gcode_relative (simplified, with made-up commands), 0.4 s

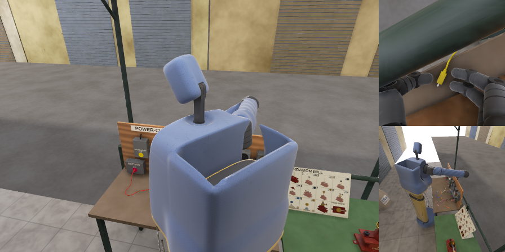R 632 -493 21, 1 -8 -100, -98 -19 0, 35, tips 0 -30 158, 15 28 160, -15 28 160. Base. Camera -523 465 1197, 71 -53 -46, -60 -80 -1

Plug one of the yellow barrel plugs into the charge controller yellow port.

G91 G1 X-0.5 Y-0.5 Z-7.1 A-0.4 B-0.2 C0.0 S35.4
